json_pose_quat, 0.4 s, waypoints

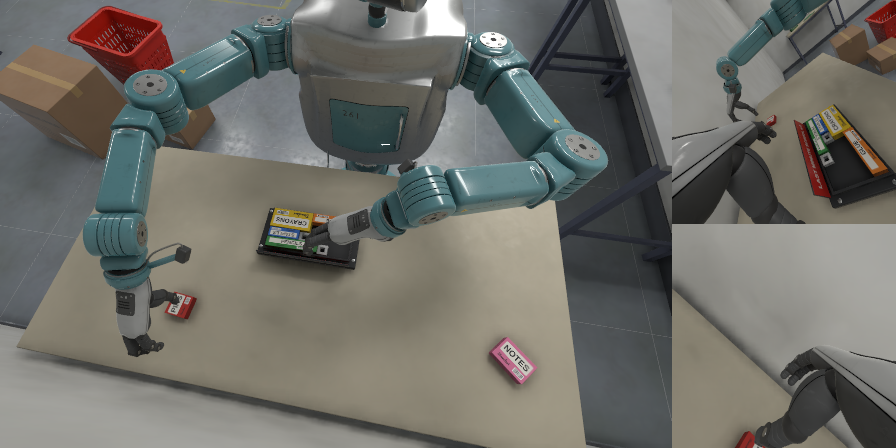R 730 -323 116, 0 -1 -100, 100 -1 0, 71, tips 15 4 125, 21 90 125, 4 90 125. L 523 12 163, -1 -1 -100, -29 96 -1, 96, tips 16 32 111, 22 -126 111, 5 -126 112. Base. Camera 745 48 745, -41 -11 -91, -18 98 -4
{"right": {"position": [0.730, -0.323, 0.116], "rotation": [0.004, 0.711, 0.703, -0.001], "gripper": 0.071, "thumb": [0.015, 0.004, 0.125], "index": [0.021, 0.090, 0.125], "middle": [0.004, 0.090, 0.125]}, "left": {"position": [0.523, 0.012, 0.163], "rotation": [0.004, 0.146, -0.989, 0.007], "gripper": 0.096, "thumb": [0.016, 0.032, 0.111], "index": [0.022, -0.126, 0.111], "middle": [0.005, -0.126, 0.112]}, "base": [0.000, 0.000, 0.000]}

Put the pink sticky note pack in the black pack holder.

{"right": {"position": [0.688, -0.370, 0.069], "rotation": [0.000, 0.732, 0.681, -0.001], "gripper": 0.068, "thumb": [0.015, 0.009, 0.125], "index": [0.021, 0.089, 0.126], "middle": [0.004, 0.089, 0.125]}, "left": {"position": [0.560, 0.112, 0.166], "rotation": [0.002, 0.253, -0.967, 0.003], "thumb": [0.015, 0.032, 0.110]}}
